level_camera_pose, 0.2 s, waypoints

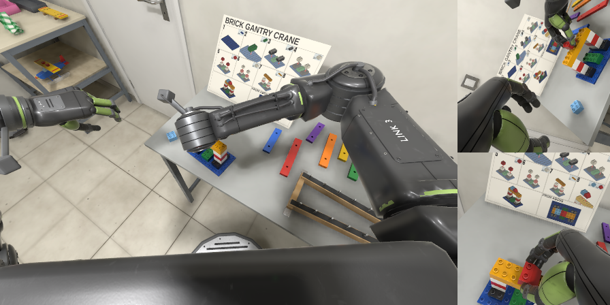R -63 429 345, -31 92 24, 63 1 77, 26, tips 15 26 124, 23 67 125, 6 67 125, -10 43 56, -22 42 51. L -324 350 320, 7 88 46, -86 29 -43, 44, tips 15 -17 124, 24 -76 125, 6 -77 125, -10 -40 66, -21 -39 59. Base. Head -3 57. Camera 1356, 0 84 54, 100 0 0
R484607336469592524563501577026t500500500i500500500m500500500r500500500l500500500 L419587330507588546414529457044t500500500i500500500m500500500r500500500l500500500 B500500500 E500500

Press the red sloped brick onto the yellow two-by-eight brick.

R484608336469592524563501578011t502520495i499490497m499490496l501500500 Lt500499500i500501500 E501500
